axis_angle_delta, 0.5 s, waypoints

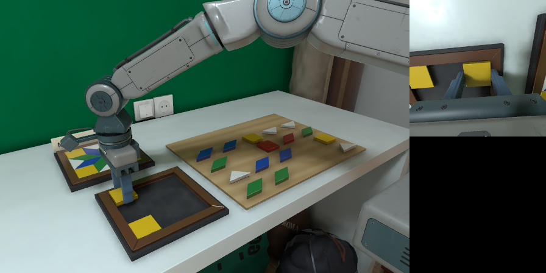R 564 460 32, 0 -1 -100, 100 0 0, 49. Base. Camera 14 617 418, 75 -52 -42, -57 -82 0

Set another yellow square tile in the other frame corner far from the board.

position: 0.0 0.0 -0.1; gripper: 6.4
base: 0.0 0.0 0.0
